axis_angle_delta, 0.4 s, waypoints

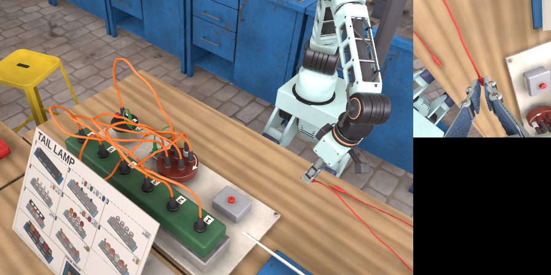R 421 203 126, -3 -28 -96, 99 -11 0, 10. Base. Camera 1143 438 905, -57 -47 -68, -65 76 2

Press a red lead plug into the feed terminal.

position: 5.8 -7.3 3.8; rotation: 0.92 -0.18 -0.36 27.5; gripper: 0.0
base: 0.0 0.0 0.0
